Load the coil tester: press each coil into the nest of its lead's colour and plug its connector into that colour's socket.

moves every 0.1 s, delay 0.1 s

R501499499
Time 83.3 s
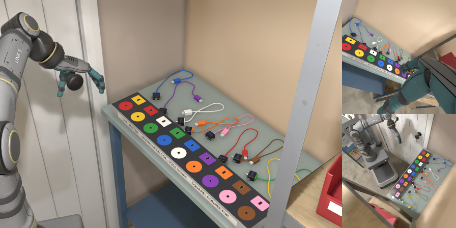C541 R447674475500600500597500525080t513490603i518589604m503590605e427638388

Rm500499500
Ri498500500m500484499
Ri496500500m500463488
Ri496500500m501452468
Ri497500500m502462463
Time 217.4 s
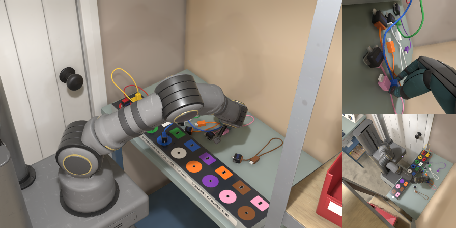C541 R548742521538588530450492586003t512529605i513552606m506536563e508651439

Rt501507498i502492498m500500499
Rt501512496i502487496m500500497
Rt501513496i502487496
Rm500500497
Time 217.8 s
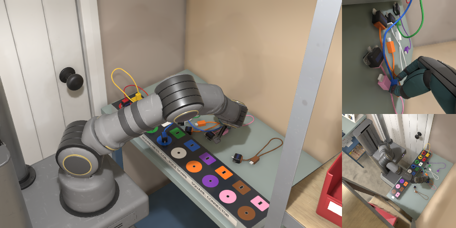C541 R548742521538588530450492586001t513530605i513549606m506536561e508651439

Rm500500497
hold
Rm500500497
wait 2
R500488500499500501500m500500497
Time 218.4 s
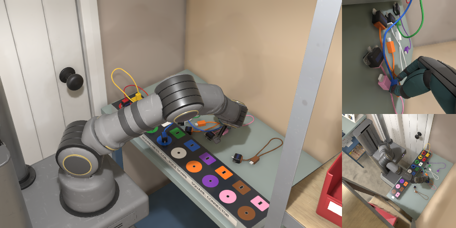C541 R548742521538588530450492586001t513530605i513549606m506537556e508651439

R499476499499500502500
R498462498496499506500
R497456497493498510500
R497455496489498514500m500501499
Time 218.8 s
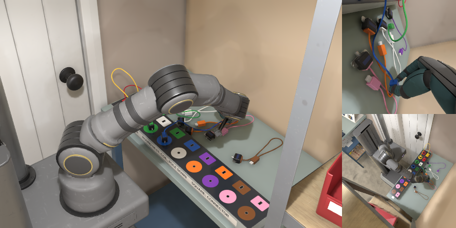C541 R547734521534590528450492586001t513530605i513549606m506537554e505647441

R496459494487498516500
R495463492486498518500
R493466490485497518500e492498520
R490470488485497519500e495501519
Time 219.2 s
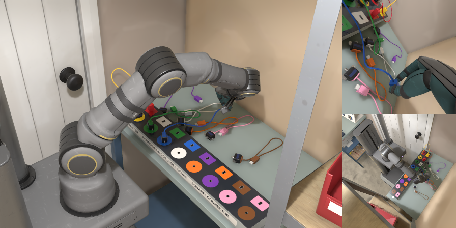C541 R545721519516598515448495585001t513530605i513549606m506538553e498641448

R488472486485497519500e497502517
R485476483486497519500e499503514
R483480481486497518500e499504512
R481486479486497518500e501505509
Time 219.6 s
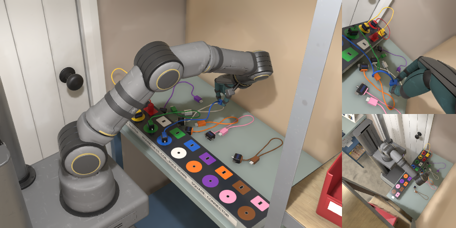C541 R540712513495600499446498584001t513530605i513549606m506538553e497641454

R480490478485497519500
R479495477485497519500
R478498476486497519500
R478502476486497519500
